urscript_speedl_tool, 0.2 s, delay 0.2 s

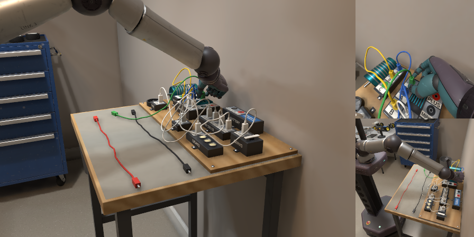R 82 310 1087, -36 78 52, 79 -5 61, 9, tips 16 30 124, 15 65 126, 7 43 68, -10 41 62, -21 40 56. Base. Camera 1190, -1 34 94, 100 2 0

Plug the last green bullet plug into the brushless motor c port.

speedl(in_tool([0.052, -0.012, -0.155, 0.01, 0.01, 0.01]), a=5)
rq_move(232)
set_thumb([0.000, 0.000, 0.000])
set_index([0.000, 0.000, 0.000])
set_middle([0.000, -0.001, 0.014])
set_ring([0.000, -0.003, 0.005])
set_little([-0.001, 0.000, 0.007])
set_base([0.000, 0.000, 0.00])
